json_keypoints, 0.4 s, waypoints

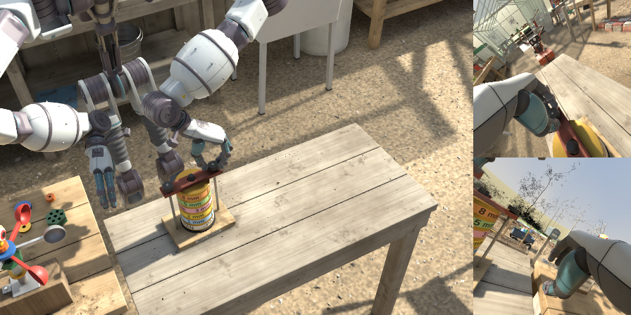R 501 -270 932, 56 -23 -80, 74 -30 61, 50, tips 21 23 153, 33 93 155, 9 93 154. L 628 21 1020, 1 -1 -100, -25 -97 1, 26, tips 22 -35 153, 34 -81 155, 9 -81 154. Base. Camera 1568 -449 2088, -61 36 -71, 55 83 -5
{"right": {"points": [433.2, -243.2, 1027.3, 474.9, -260.0, 910.7, 526.4, -280.6, 953.0], "thumb": [21.0, 23.2, 152.9], "index": [33.4, 93.3, 155.0], "middle": [8.8, 93.4, 154.4]}, "left": {"points": [626.5, 22.2, 1140.2, 622.0, -1.0, 1020.4, 633.3, 43.2, 1020.1], "thumb": [21.6, -34.9, 153.1], "index": [33.9, -80.8, 154.7], "middle": [8.8, -81.1, 154.0]}, "base": [0.0, 0.0, 0.000]}

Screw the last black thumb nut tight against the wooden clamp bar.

{"right": {"points": [433.0, -243.3, 1027.1, 474.7, -260.0, 910.4, 526.3, -280.7, 952.8], "thumb": [21.1, 22.8, 153.7], "middle": [8.8, 93.8, 154.6]}, "left": {"points": [627.1, 22.3, 1137.1, 620.6, 10.3, 1017.2, 634.9, 31.6, 1017.0], "thumb": [25.8, -69.1, 139.7], "index": [30.9, -61.8, 147.7], "middle": [7.8, -64.6, 146.7]}, "base": [-0.1, -0.2, 0.000]}
